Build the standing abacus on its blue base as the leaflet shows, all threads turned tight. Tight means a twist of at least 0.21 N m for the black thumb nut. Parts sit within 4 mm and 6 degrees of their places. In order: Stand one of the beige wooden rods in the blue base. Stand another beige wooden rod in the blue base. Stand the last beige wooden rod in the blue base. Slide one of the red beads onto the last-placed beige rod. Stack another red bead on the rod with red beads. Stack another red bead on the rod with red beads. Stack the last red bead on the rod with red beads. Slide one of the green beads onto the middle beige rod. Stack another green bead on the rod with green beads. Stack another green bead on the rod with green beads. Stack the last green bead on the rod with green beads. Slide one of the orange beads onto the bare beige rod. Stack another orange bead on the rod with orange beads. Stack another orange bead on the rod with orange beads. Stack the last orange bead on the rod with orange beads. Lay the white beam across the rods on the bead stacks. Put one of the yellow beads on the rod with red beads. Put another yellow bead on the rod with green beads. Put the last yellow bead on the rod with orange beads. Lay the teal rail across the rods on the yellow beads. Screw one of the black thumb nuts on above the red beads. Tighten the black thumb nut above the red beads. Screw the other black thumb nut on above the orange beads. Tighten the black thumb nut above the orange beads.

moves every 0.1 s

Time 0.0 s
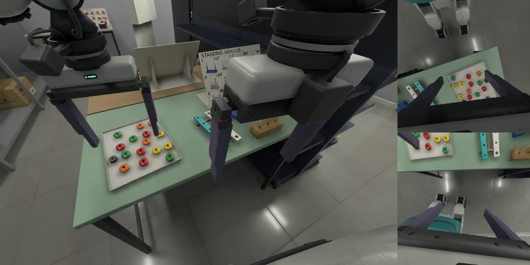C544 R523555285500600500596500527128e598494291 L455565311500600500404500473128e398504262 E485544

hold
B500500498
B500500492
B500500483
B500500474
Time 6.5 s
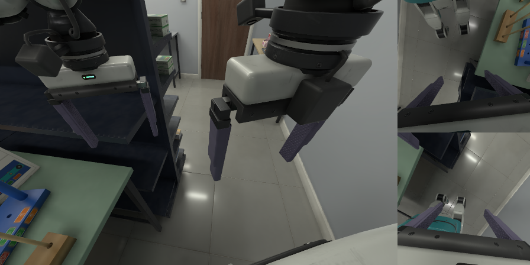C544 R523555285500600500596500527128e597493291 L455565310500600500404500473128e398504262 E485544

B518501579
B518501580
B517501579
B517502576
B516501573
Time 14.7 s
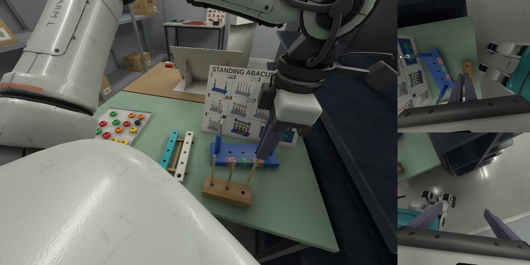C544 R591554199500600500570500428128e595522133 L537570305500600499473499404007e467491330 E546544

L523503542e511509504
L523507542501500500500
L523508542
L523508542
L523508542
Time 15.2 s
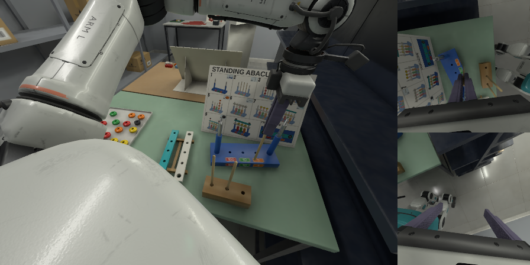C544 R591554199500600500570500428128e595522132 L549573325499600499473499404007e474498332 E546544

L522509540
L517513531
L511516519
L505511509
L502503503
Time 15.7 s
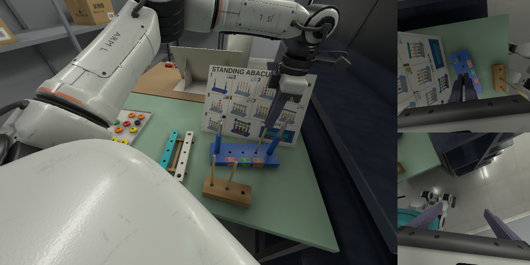C544 R591554199500600500570500428128e595522132 L556579339500600500473500404007e482505333 E546544

hold
hold
hold
L500502500
L501505500
L501506500
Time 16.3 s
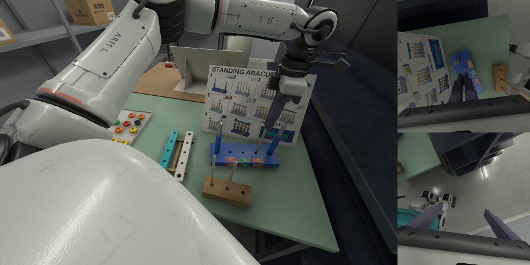C544 R591554199500600500570500428128e595522132 L557581340500600500473500404007e482506333 E546544

L501506500
L500506500
L500506500
L500505500
L500505500e501498499
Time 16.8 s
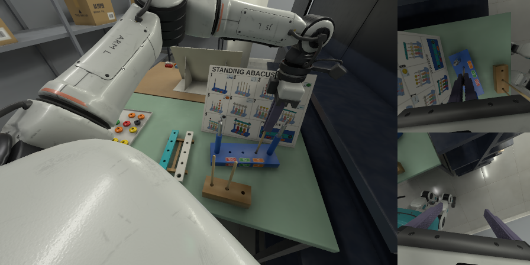C544 R591554199500600500570500428128e595522132 L557584340500600500473500404007e482507334 E546544

L500505500
L500505500
L500506500
L500506500
L500505500
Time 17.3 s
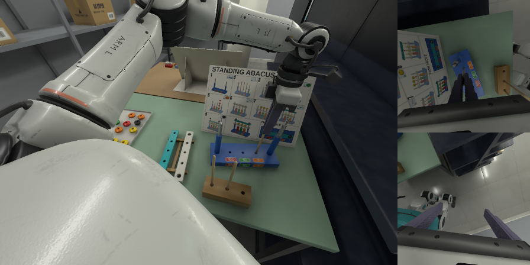C544 R591555199500600500570500428128e595522132 L557587340500600500473500404007e483507334 E546544

L500505500
hold
hold
L500501500500500500519
hold
hold
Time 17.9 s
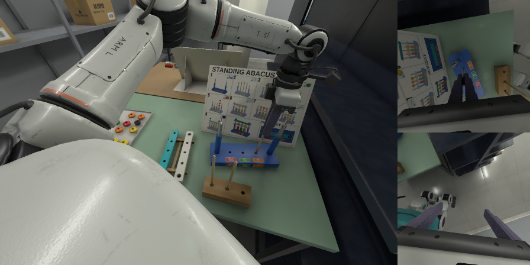C544 R591555199500600500570500428128e595522133 L557588340500600500473500404017e483508334 E546544

hold
hold
hold
hold
L500482500
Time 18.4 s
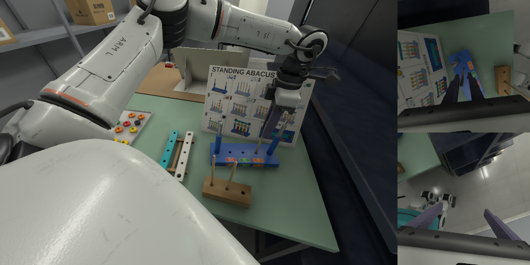C544 R591555199500600500570500428128e595522132 L557588340500600500473500404026e483508334 E546544

L499465499500499500510
L495458494500496500500
L489464488500492500500
L479479478500487500500
L471494468500482500500e472481498
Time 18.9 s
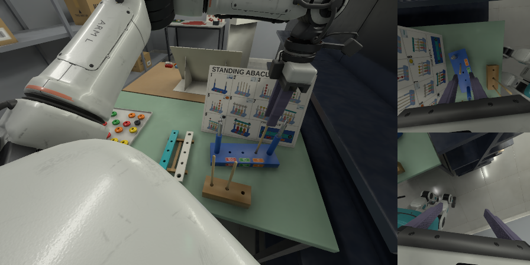C544 R591555199500600500570500428128e595522132 L551571334500600500485500401036e476499332 E546544

L469501466500475500500
L469501467499469500500
L469502466499468501500
L467502464499469501500
L466501463499470500500e476483489
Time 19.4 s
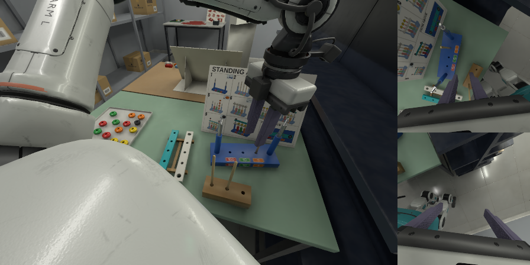C544 R591554199500600500570500428128e595522132 L534571315500600501538501408036e461490329 E546544

L467501465499472500500e478483488
L473501471499477501500
L481502479499483501500e489495496
L490501489499491500500e494501500
L497500497500497500500
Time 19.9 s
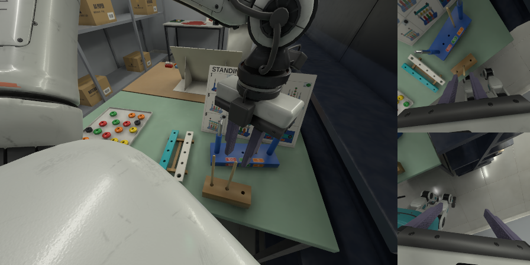C544 R591555199500600500570500428128e595522133 L522572302500600500569500428036e453485325 E546544

hold
hold
L500511500499500501500
L500523500
L500528501
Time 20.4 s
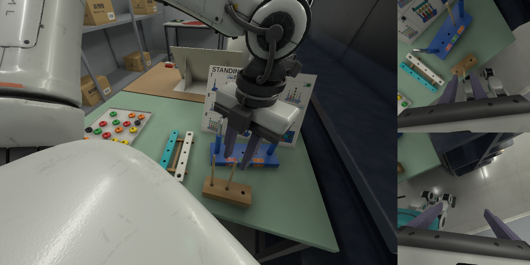C544 R591555199500600500570500428128e595522133 L521575301500600500570500429036e455486327 E546544

L500526501
L500521500
L500516500
L500509500e502507505
hold
